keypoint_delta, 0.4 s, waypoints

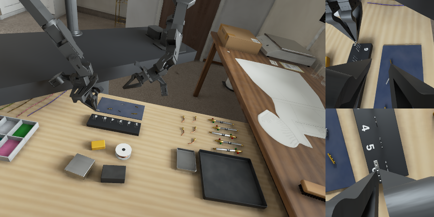R -159 491 542, 26 97 -2, -5 -1 -100, 3. L -53 431 625, -73 65 -23, 9 42 90, 22. Camera 558, 13 63 77, 98 -21 0

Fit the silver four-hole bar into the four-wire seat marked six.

R500513491497501497497502506 L500500500500500500500500500
